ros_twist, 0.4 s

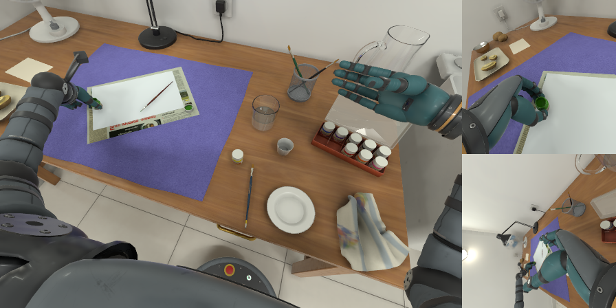R 482 -83 1046, -15 97 17, 88 21 -43, 96, tips 15 -12 123, 21 106 124, 4 106 125, -13 107 122, -28 104 102. L 454 623 776, 33 -9 -94, -26 -97 0, 23, tips 15 -26 125, 24 -64 126, 7 -64 125, -10 -41 60, -22 -41 54. Camera 119 24 1282, 50 17 -85, 32 -95 0

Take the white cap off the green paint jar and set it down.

right_twist: {linear: {x: 0.000, y: 0.000, z: 0.000}, angular: {x: 0.00, y: 0.00, z: 0.00}}
right_gripper: {position: 0.096}
right_thumb: {thumb_x: 0.000, thumb_y: 0.000, thumb_z: 0.000}
right_index: {index_x: 0.000, index_y: 0.000, index_z: 0.000}
right_middle: {middle_x: 0.000, middle_y: 0.000, middle_z: 0.000}
right_ring: {ring_x: 0.000, ring_y: 0.000, ring_z: 0.000}
right_little: {little_x: 0.000, little_y: 0.000, little_z: 0.000}
left_twist: {linear: {x: 0.000, y: 0.000, z: 0.000}, angular: {x: 0.00, y: 0.00, z: 0.00}}
left_gripper: {position: 0.028}
left_thumb: {thumb_x: -0.002, thumb_y: 0.020, thumb_z: 0.003}
left_index: {index_x: 0.001, index_y: -0.015, index_z: 0.003}
left_middle: {middle_x: 0.000, middle_y: -0.011, middle_z: 0.002}
left_ring: {ring_x: 0.000, ring_y: 0.000, ring_z: 0.000}
left_little: {little_x: 0.000, little_y: 0.000, little_z: 0.000}
